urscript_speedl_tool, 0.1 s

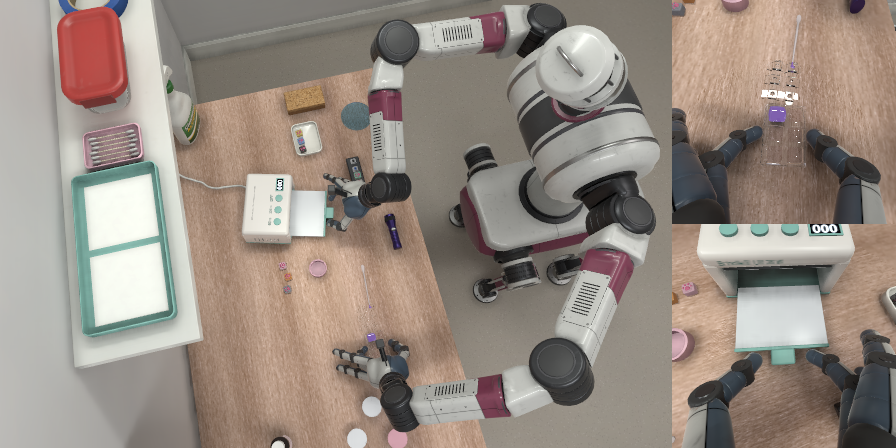R -30 1320 500, -59 81 7, 3 -7 100, 50, tips 0 -35 145, 23 88 140, 0 33 146, -23 89 140. L 82 1343 148, -14 79 60, 97 0 23, 50, tips 0 35 145, 23 -102 129, 0 -32 146, -23 -102 130. Camera 1360, -2 94 33, 100 2 0

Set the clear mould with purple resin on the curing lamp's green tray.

speedl(in_tool([0.079, 0.110, -0.133, 0.22, 0.08, -0.22]), a=5) # right
rq_move(131) # right
set_thumb([0.000, -0.071, 0.000]) # right
set_index([0.000, 0.022, -0.016]) # right
set_middle([0.000, 0.077, 0.001]) # right
set_ring([0.000, 0.015, -0.011]) # right
speedl(in_tool([0.000, -0.004, -0.001, 0.00, 0.00, 0.00]), a=5) # left
rq_move(187) # left
set_thumb([0.000, 0.011, 0.003]) # left
set_index([0.000, 0.000, 0.000]) # left
set_middle([0.000, 0.010, 0.000]) # left
set_ring([0.000, 0.000, 0.000]) # left
